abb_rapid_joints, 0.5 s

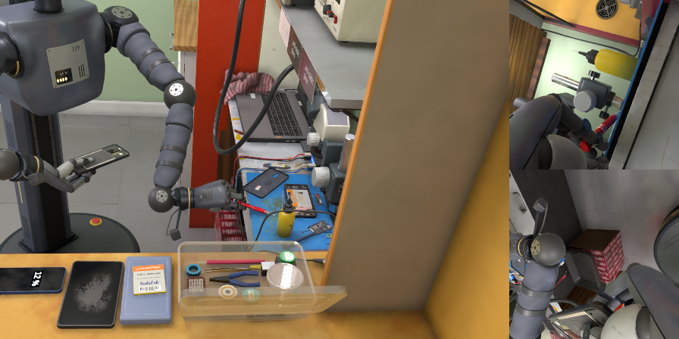R joints 39 82 -62 128 -49 33 -84, 386 -142 917, 8 99 15, 18 14 -97, 2, tips 15 36 124, 22 53 125, 4 52 126, -11 49 120, -27 49 109. L joints 73 -5 -126 53 18 -105 96, 659 144 779, 29 82 -50, -73 -15 -67, 3, tips 14 -35 124, 23 -54 127, 5 -52 126, -10 -43 56, -22 -42 51. Torso joints 611. Camera 1371 -853 1711, -47 69 -55, 78 61 10
T_ROB_R: MoveAbsJ [38.8,82.2,-62.2,127.7,-48.8,33.2,-83.7], vmax, fine, tool0;
T_ROB_R: g_MoveTo 1.5;
T_ROB_R: Set_thumb [15.4,36.1,124.3];
T_ROB_R: Set_index [21.6,52.8,124.9];
T_ROB_R: Set_middle [4.3,52.4,125.5];
T_ROB_R: Set_ring [-11.5,49.3,119.8];
T_ROB_R: Set_little [-27.4,48.9,108.8];
T_ROB_L: MoveAbsJ [72.7,-4.7,-126.2,52.6,18.4,-104.9,95.9], vmax, fine, tool0;
T_ROB_L: g_MoveTo 2.9;
T_ROB_L: Set_thumb [14.3,-35.1,124.4];
T_ROB_L: Set_index [22.7,-53.6,126.6];
T_ROB_L: Set_middle [4.7,-52.3,126.0];
T_ROB_L: Set_ring [-10.1,-43.3,56.0];
T_ROB_L: Set_little [-21.6,-41.6,50.7];
Set_torso [611.0];

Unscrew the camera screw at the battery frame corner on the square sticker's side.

T_ROB_R: MoveAbsJ [38.8,82.2,-62.2,127.6,-48.7,33.2,-83.8], vmax, fine, tool0;
T_ROB_R: g_MoveTo 0.0;
T_ROB_R: Set_thumb [19.1,65.1,111.2];
T_ROB_R: Set_index [19.2,30.9,113.7];
T_ROB_R: Set_middle [4.5,48.6,123.7];
T_ROB_R: Set_ring [-10.8,43.9,117.1];
T_ROB_R: Set_little [-27.3,48.8,108.8];
T_ROB_L: MoveAbsJ [67.4,-5.7,-123.4,46.5,10.5,-104.5,95.6], vmax, fine, tool0;
T_ROB_L: g_MoveTo 1.2;
T_ROB_L: Set_thumb [14.3,-35.2,124.4];
T_ROB_L: Set_index [23.1,-60.3,127.8];
T_ROB_L: Set_middle [5.3,-46.5,123.1];
T_ROB_L: Set_ring [-10.2,-43.8,55.6];
T_ROB_L: Set_little [-20.9,-41.5,51.1];
